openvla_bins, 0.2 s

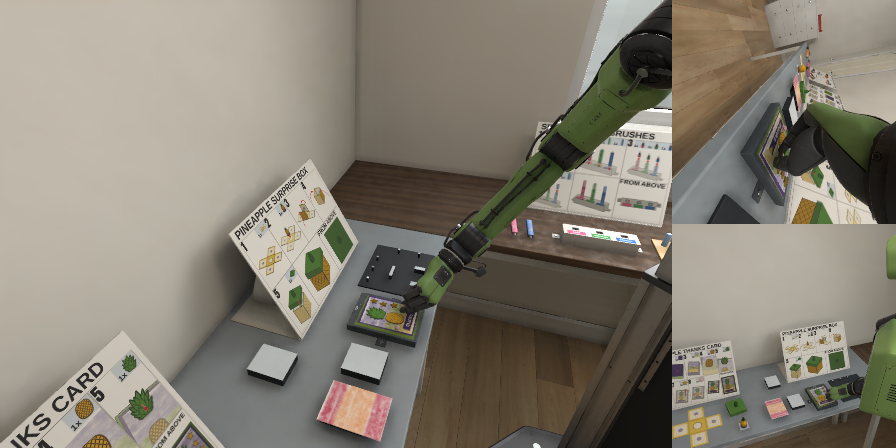R 168 197 977, -66 52 55, -33 45 -83, 0, tips 16 35 125, 16 57 126, 7 44 66, -10 41 59. Camera 728, -2 -85 -53

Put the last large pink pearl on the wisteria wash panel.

128 130 129 128 128 128 0 128 128 128 128 128 128 128 128 128 128 128 128
